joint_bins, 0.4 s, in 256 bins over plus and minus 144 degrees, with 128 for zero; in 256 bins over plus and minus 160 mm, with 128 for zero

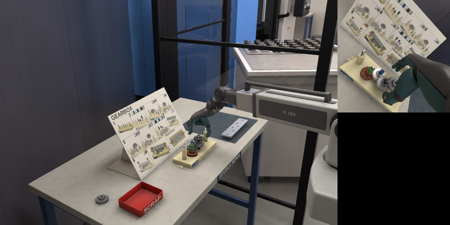R joints 19 83 73 20 -51 -34, 677 -152 108, 0 0 -100, 99 12 0, 70, tips 15 5 122, 24 90 123, 7 90 123, -9 32 78, -18 32 70. Torso joints 711. Base. Camera 22 999 778, 54 -75 -39, -82 -57 -3

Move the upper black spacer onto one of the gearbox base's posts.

128 128 128 128 128 128 193 128 128 128 128 128 128 128 128 128 128 128 128 128 128 128 128 128 128 128
